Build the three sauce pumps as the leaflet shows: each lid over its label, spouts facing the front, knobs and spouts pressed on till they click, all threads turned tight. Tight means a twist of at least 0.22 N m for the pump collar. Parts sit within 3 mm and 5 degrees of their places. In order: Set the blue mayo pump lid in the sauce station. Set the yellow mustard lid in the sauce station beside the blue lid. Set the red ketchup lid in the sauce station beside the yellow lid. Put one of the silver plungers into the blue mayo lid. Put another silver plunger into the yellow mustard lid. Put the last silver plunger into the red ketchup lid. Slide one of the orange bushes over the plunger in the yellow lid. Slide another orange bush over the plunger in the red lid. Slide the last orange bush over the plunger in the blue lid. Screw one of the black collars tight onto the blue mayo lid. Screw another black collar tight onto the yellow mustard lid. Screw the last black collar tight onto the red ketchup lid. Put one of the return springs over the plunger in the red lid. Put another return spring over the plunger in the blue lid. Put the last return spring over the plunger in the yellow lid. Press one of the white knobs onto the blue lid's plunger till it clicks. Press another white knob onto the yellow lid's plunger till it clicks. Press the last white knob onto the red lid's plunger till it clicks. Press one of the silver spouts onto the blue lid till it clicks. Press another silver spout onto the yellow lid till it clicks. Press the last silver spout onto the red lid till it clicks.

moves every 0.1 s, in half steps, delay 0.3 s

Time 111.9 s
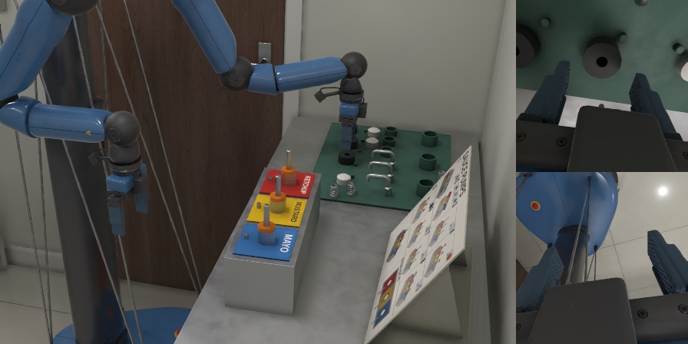C528 R429708584500600500464500407094e354645611 L567712697500600500475500403067e487658694

L500504500
L501524498500502500500
L501544498
L498548499
L498540499501500498460
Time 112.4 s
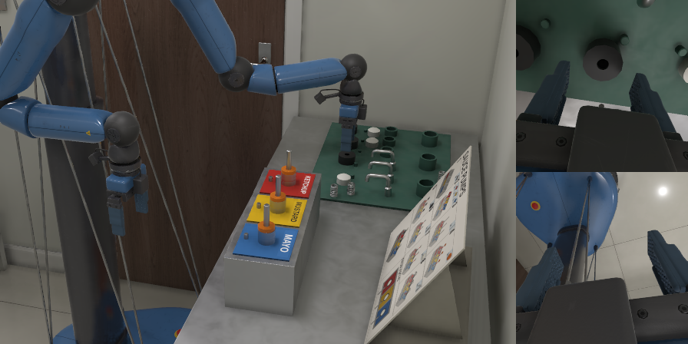C528 R429708584500600500464500407094e354645611 L567714697500600500475500403067e487658694

L500524500501500498460
L500510500500500500460
hold
L500500500500500500460
L500500500500500500490
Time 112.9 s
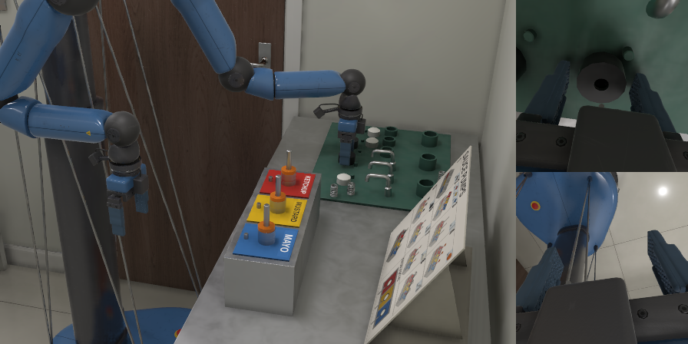C528 R429708584500600500464500407094e354645611 L567724697500600500474500403062e487658693

L500498500500500500490
L498498499500500500490
hold
L500500500
hold
hold
